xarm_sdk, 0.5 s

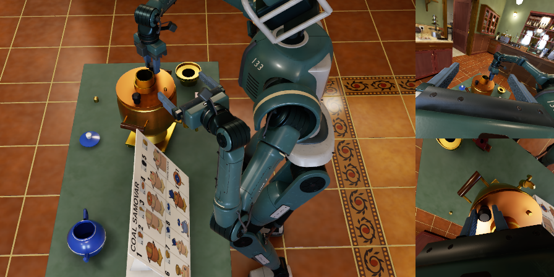R 445 -153 275, 0 -1 -100, -69 72 0, 33. L 325 235 557, 57 -82 -7, -82 -57 3, 110. Base. Camera 272 1168 1462, -1 -65 -76, -100 1 0
right.set_servo_cartesian([444.8, -153.4, 274.8, -179.9, -0.3, -136.0])
right.set_gripper_position(253)
left.set_servo_cartesian([325.1, 235.0, 556.9, 159.8, -85.7, -35.1])
left.set_gripper_position(850)
base.move(0.0, 0.0, 0.0)

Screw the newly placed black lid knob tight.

right.set_servo_cartesian([445.0, -153.7, 274.5, -179.9, -0.5, -136.0])
right.set_gripper_position(129)
left.set_servo_cartesian([325.0, 235.0, 557.0, 160.0, -85.7, -35.3])
base.move(-0.1, 0.0, 0.0)
